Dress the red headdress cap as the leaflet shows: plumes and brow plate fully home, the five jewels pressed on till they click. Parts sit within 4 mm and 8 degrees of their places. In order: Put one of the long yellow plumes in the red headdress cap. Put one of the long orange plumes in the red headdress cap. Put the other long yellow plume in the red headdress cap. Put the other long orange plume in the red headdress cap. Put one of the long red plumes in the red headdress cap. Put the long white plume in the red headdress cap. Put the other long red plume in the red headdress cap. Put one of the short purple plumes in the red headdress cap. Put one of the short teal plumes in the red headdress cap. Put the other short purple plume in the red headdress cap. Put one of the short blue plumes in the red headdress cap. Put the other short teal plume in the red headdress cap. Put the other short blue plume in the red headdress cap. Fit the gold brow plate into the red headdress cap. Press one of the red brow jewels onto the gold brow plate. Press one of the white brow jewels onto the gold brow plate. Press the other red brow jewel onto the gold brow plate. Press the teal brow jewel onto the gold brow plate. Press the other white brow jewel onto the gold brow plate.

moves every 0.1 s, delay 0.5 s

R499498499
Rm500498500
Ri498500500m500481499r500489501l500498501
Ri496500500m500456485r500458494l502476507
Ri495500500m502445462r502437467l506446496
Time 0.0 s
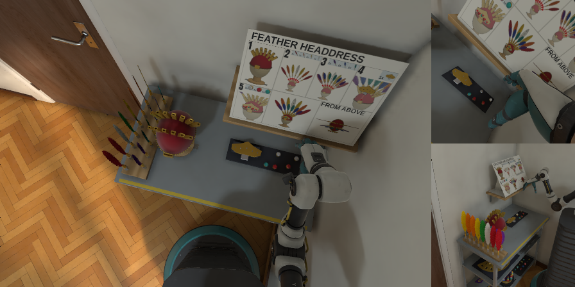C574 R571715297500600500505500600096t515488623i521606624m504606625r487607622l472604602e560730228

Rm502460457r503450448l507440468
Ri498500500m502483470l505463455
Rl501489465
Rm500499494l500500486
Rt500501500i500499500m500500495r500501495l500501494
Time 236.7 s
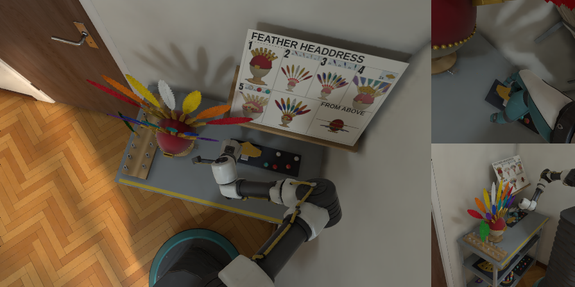C574 R515766316507600497522501598054t515499624i515593625m507543574r490540566l479539560e565671261

R500500505503499503500
R501502511505497506500
R504505516506494508500
R506505519507491508500
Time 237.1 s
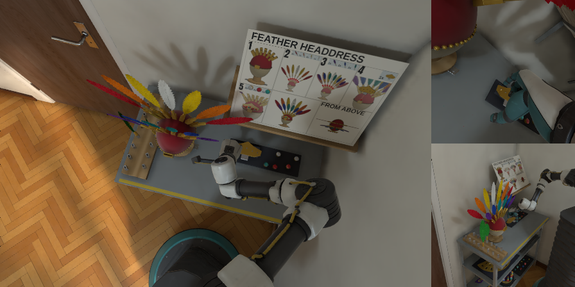C574 R515766316507600497522501597054t515499624i515593625m507543574r490540566l479539560e565671261

R510506519505488505500
R512505518502485500500
R513504513500485495500
R513502507498486492500
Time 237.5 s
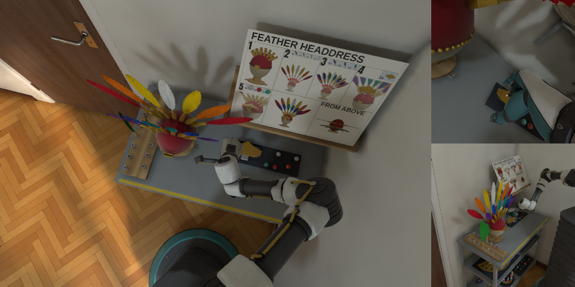C574 R516768320499600503518497598054t515499624i515593625m507543574r490540566l479539560e565669261

R511501503498489491500
R508500503499491491500
R508500502500494493500
R507500501500496494500
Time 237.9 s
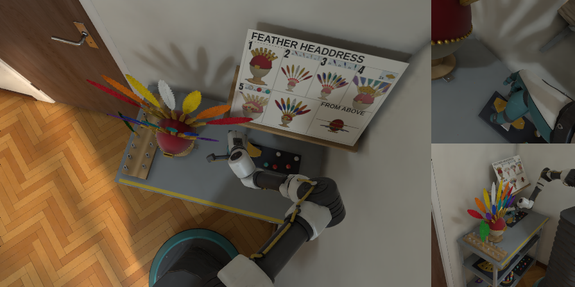C574 R521771328497600506498494600054t515499624i515593625m507543574r490540566l479539560e566668261

hold
R500498500500499499500
hold
hold
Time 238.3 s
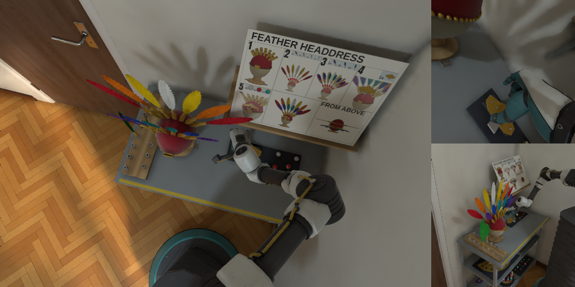C574 R526772330509599505482497598054t515499624i515593625m507543574r490540566l479539560e565668262

hold
hold
R500497499
hold
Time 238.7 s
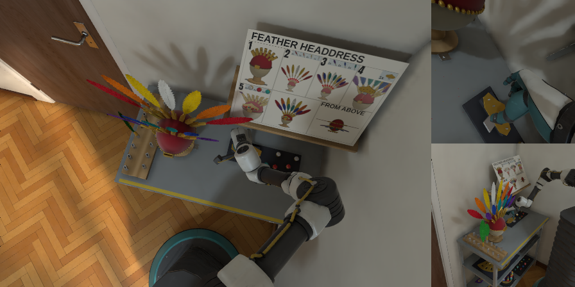C574 R527773330511599505481497598054t515499624i515593625m507543574r490540566l479539560e565669261

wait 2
R510502496500500499500
R520507493500501498500
R522509492
R518507493500501499500
